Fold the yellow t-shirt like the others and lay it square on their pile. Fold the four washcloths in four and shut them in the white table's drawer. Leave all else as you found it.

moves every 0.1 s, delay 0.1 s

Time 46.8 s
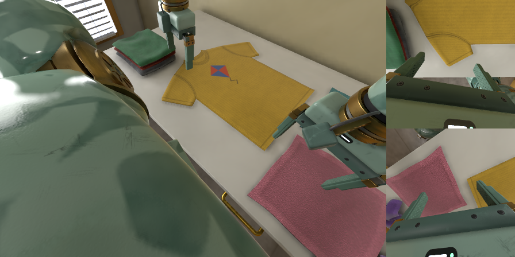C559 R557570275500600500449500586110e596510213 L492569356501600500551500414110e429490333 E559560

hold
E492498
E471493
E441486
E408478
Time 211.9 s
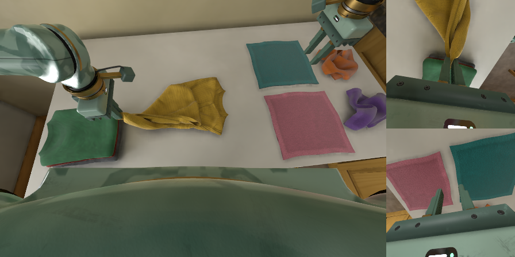C568 R596585343500600500489500599034e627521279 L447598298500600499511499401005e379531280 E500569

R482502495
R473504493
R466505492
R463506491
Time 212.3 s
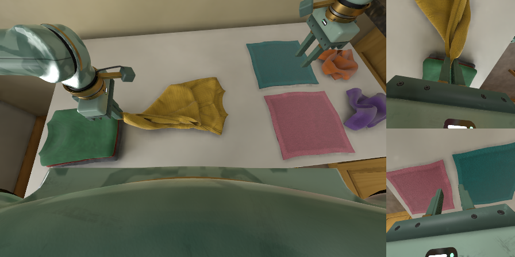C568 R585587341501600500489500599034e625522282 L447598298499600499511499401005e379531280 E500569

R464508491
R464509490500500501500
R464510490
R464510490
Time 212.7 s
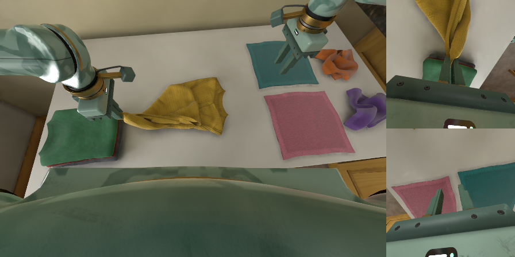C568 R569591337500600500489500599034e620523287 L447598298499600499511499401005e380531280 E500569

R465511490
R465512490
R466512490
R466513490
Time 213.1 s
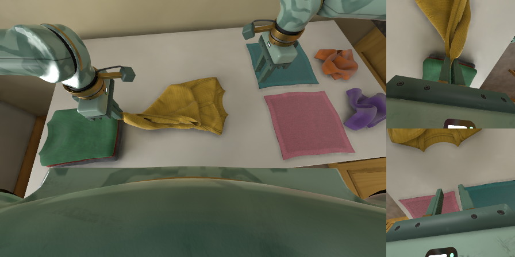C568 R554596333500600500489500599034e613526294 L447598298499600499511499401005e380531280 E500569

R466514489
R466514489
R466514489
R467516489
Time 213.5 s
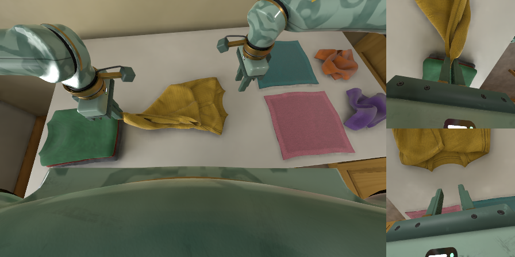C568 R540602329500600500489501599034e604530301 L447598298499600499511499401005e380531280 E500569

R468517490
R469519490
R471519489
R477515491
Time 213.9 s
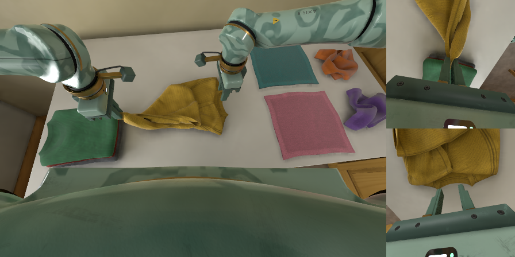C568 R526611324500600499489501599034e593536306 L447598298499600499511499401005e380531280 E500569

R484510494
R492506497
hold
hold
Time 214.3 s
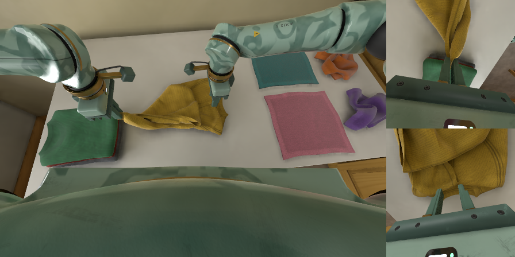C568 R522614323500600499489501599034e589539307 L447598298500600499511499401005e380531280 E500569

hold
R500503500
R501507500
R501512500
R501515501
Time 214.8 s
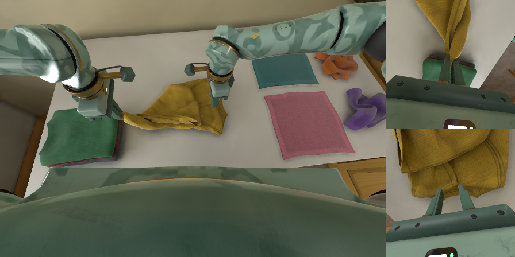C568 R522616323500600500489500599034e589541307 L447598298500600499511499401005e380531280 E500569

R501516501
R501516501501499501500
R501513501
R501508501
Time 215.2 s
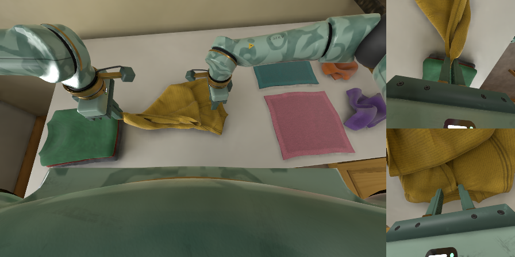C568 R523623324499600500488500599034e589545307 L447598298500600499511499401005e380531280 E500569

R500504500
hold
hold
R500499499
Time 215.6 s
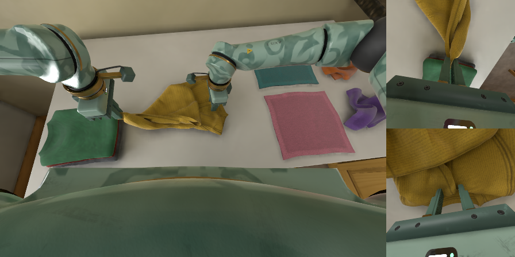C568 R523625324499600500488500599034e589545307 L447598298500600499511499401005e380531280 E500569

R500499499500500500490
R500499500500500500490
R500499500500500500490
R500500499500500500490
R500500499500500500490
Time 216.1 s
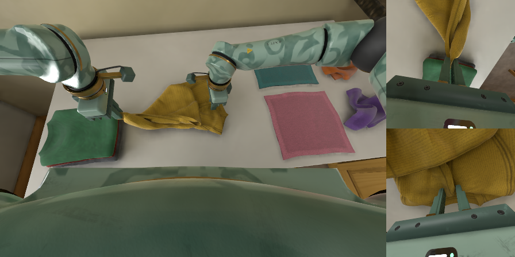C568 R523625324499600500488500599024e589545307 L447598298500600499511499401005e380531280 E500569

R500500500500500500490
R500499500
R500499499500500500492
R500499499500500500493
hold
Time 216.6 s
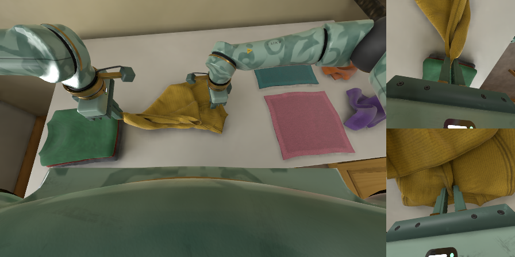C568 R523624324499600500488500599005e589545307 L447598298500600499511499401005e380531280 E500569

R500500500500500500495
hold
hold
hold
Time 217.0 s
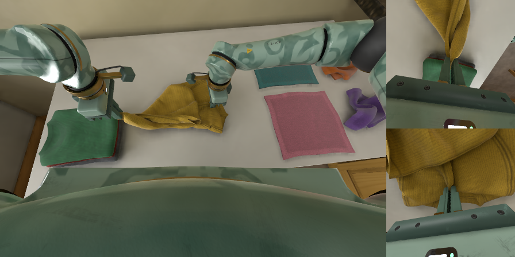C568 R523624324499600500488500599003e589545307 L447598298500600499511499401005e380531280 E500569

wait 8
R501495498
R501489496
R501483494500501499500
R501480492
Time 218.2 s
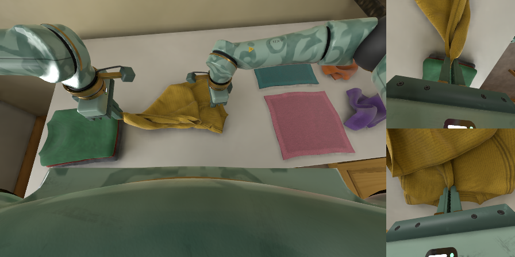C568 R523622323499600500488500599003e590543307 L447598298500600499511499401005e380531280 E500569

R502479490
R502480489
R503481488
R504482487
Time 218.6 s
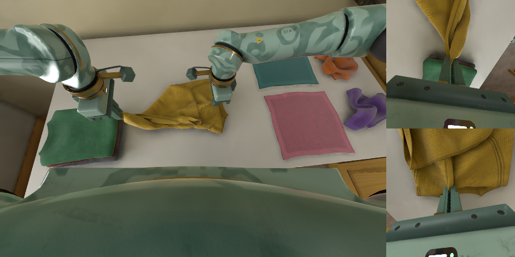C568 R523613319500600500489500599003e592538306 L447598298500600499511499401005e380531280 E500569

R503486489
R502490492
R501495496
hold
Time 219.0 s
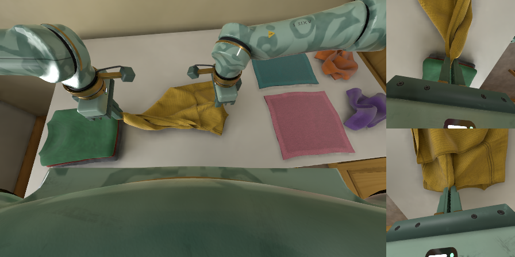C568 R525608315500600500489500599003e594535306 L447598298500600499511499401005e380531280 E500569

hold
hold
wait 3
R501498495
R502496490
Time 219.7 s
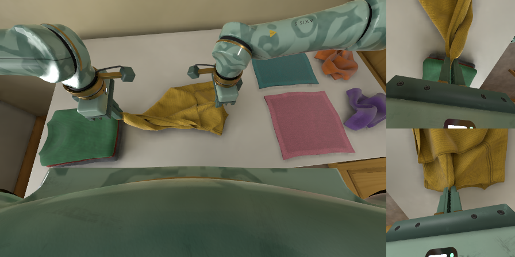C568 R525608314500600500489500599003e594535306 L447598298500600499511499401005e380531280 E500569

R503494486
R503493482
R503493480
R503493481
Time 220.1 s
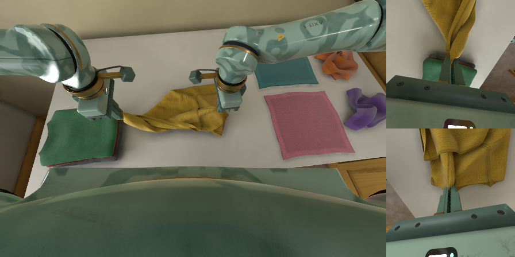C568 R526605307500600500489500599003e596534305 L447598298500600499511499401005e380531280 E500569

R503494485
R502496490
R501498494
hold
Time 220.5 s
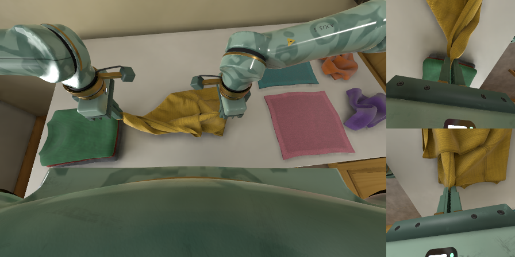C568 R527603302500600500489500599003e597533304 L447598298500600499511499401005e380531280 E500569

hold
hold
hold
hold
hold
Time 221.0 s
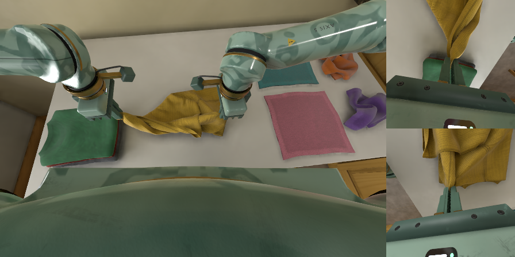C568 R527603302500600500489500599003e597533304 L447598298500600499511499401005e380531280 E500569

hold
R500499500500500500537
hold
hold
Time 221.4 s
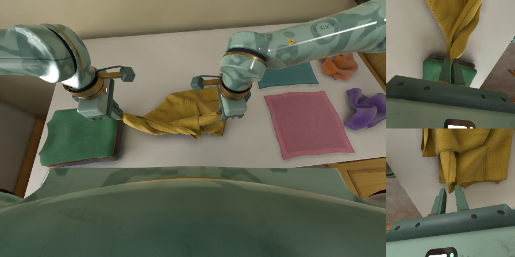C568 R527603302500600500489500599040e597533304 L447598298500600499511499401005e380531280 E500569

hold
hold
R500500499
hold
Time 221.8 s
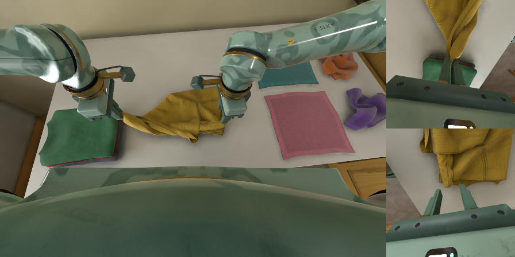C568 R527603302500600500489500599040e597533304 L447598298500600499511499401005e380531280 E500569

hold
hold
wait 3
R502502499
R505505497
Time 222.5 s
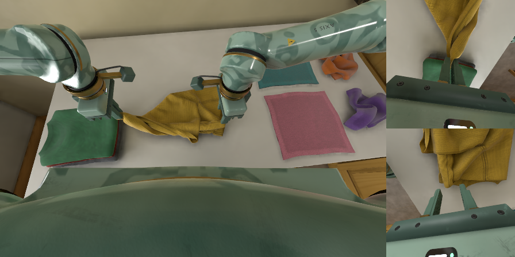C568 R527604302500600500489500599040e598533304 L447598298500600499511499401005e380531280 E500569

R507508496
R508510496
R507512496
R505513496
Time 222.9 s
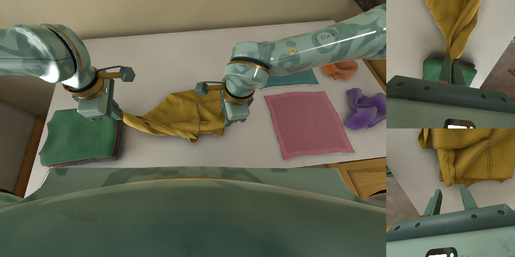C568 R530608301500600500489500599040e600536303 L447598298500600499511499401005e380531280 E500569

R503514497
R502514498
R501515499
R500514499501500501500
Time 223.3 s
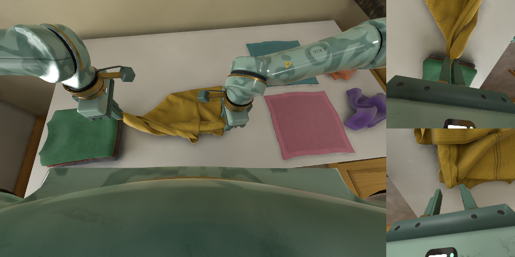C568 R531614300500600500489500599040e600539303 L447598298500600499511499401005e380531280 E500569

R500511499
R500508499
hold
hold
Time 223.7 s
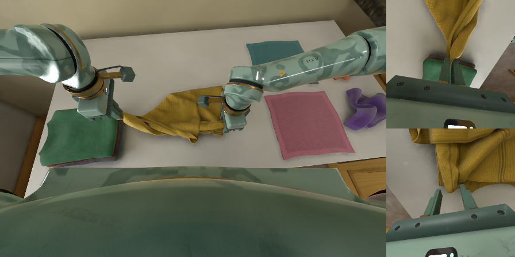C568 R531618300500600501489499599040e600542302 L447598298500600499511499401005e380531280 E500569

hold
R500501500499500499460
R500502500
R500502500
hold
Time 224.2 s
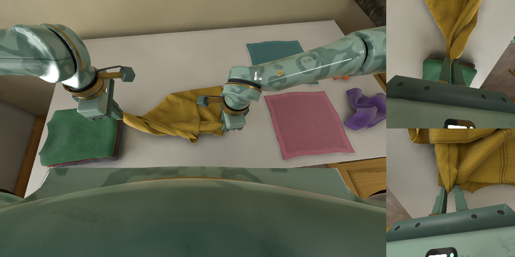C568 R531619300500600500489500599003e600542303 L447598298500600499511499401005e380531280 E500569

hold
hold
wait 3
R500495498
R500490497
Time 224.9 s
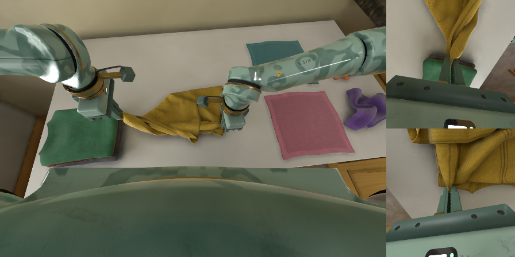C568 R531618300500600500489500599003e600542303 L447598298500600499511499401005e380531280 E500569

R500484496
R501481495
R501480495500500500500
R501479495
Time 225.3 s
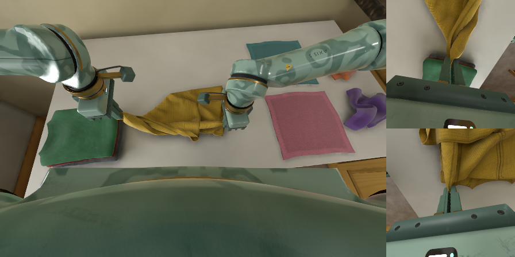C568 R531611298500600500489500599003e601538302 L447598298500600499511499401005e380531280 E500569

R501479496
R502480497
R501484498
R501489498
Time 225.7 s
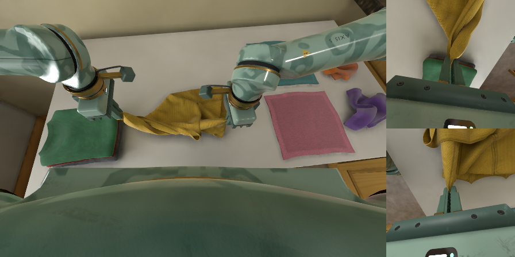C568 R532603297500600500489500599003e602533302 L447598298500600499511499401005e380531280 E500569

R500494499
hold
hold
hold
hold
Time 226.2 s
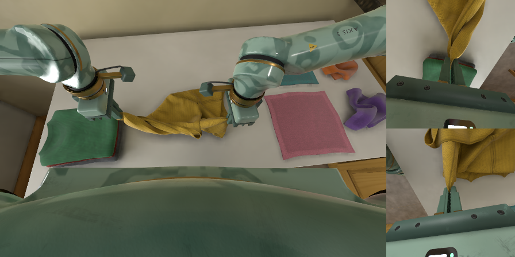C568 R532601297500600500489500599003e602532302 L447598298500600499511499401005e380531280 E500569

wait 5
R501492501 L500496500
R502484503 L501493501
R504476505 L501490502
R505470507 L502487503
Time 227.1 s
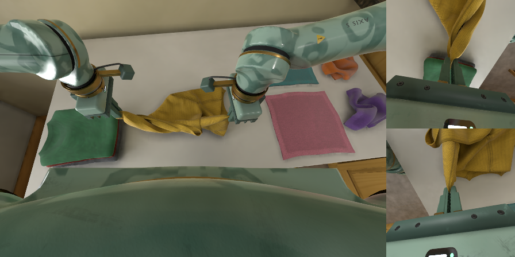C568 R533595298500600500489500599003e604528301 L448595299500600499511499401005e380529280 E500569

R506468507 L503486504
R506468506 L504486505
R507468506 L505485505501500500500
R508468506 L505485505
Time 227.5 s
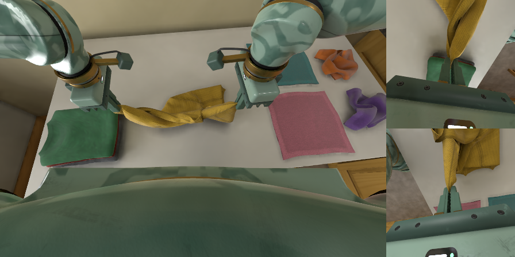C568 R535582301500600500489500599003e607520298 L449589301500600500511500401005e381526281 E500569

R509468505 L506485505
R509468504501501500500 L506485506500501500500
R510469504500503500500 L507484506500503500500
R511469504500504500500 L508484506500504500500
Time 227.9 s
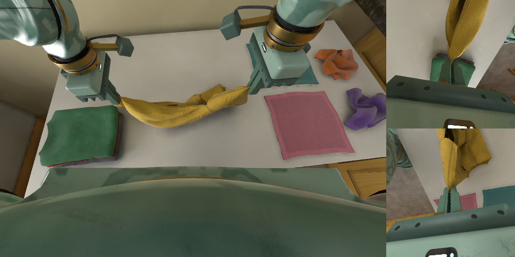C568 R539568303499600500491500600003e611513293 L452583303500600500509500400005e384522284 E500569

R513469504500505500500 L509485507500505500500
R513469504500505500500 L511485507500505500500
R514470503500505499500 L512484507500504500500
R515470503500505499500 L512484507500504500500
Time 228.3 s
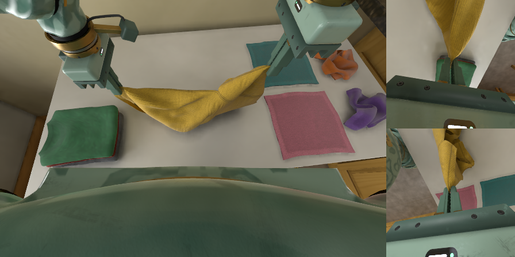C568 R545555304499600500498500600003e615507287 L456576307500600500502500400005e388518287 E500569

R516471503500505500500 L513484508500505500500
R516473502500504500500 L514484508500505500500
R513478502500503500500 L512487506
R509484501500502499500 L508491504501502499500
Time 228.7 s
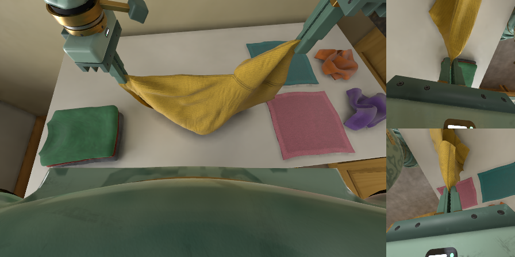C568 R551543306499600500504500600003e618502281 L461570310499600500496500400005e393513291 E500569

R504492500 L503496502
R501497500500501500500
hold
hold
